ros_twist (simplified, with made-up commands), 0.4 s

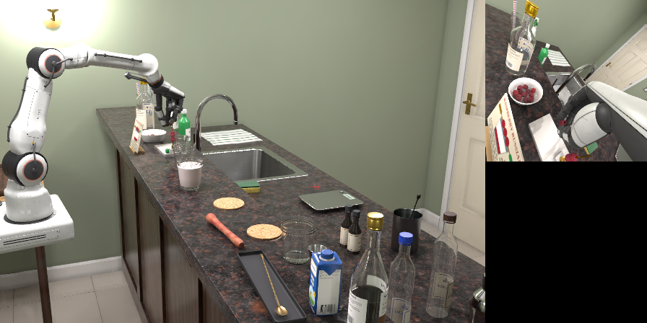R 663 255 128, 1 1 -100, 87 50 2, 7, tips 21 52 176, 34 81 178, 8 79 176, -14 59 81, -31 59 74. Base. Camera -121 -1878 647, 45 84 -29, 88 -47 1

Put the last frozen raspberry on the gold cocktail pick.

twist: {linear: {x: 0.012, y: -0.156, z: 0.118}, angular: {x: 0.02, y: -0.03, z: 0.01}}
gripper: {position: 0.000}
thumb: {thumb_x: 0.000, thumb_y: -0.005, thumb_z: 0.003}
index: {index_x: 0.000, index_y: 0.000, index_z: 0.000}
middle: {middle_x: 0.000, middle_y: 0.002, middle_z: 0.002}
ring: {ring_x: 0.001, ring_y: 0.003, ring_z: -0.004}
little: {little_x: 0.000, little_y: 0.000, little_z: 0.000}
cmd_vel: {linear: {x: 0.000, y: 0.000}, angular: {z: 0.000}}
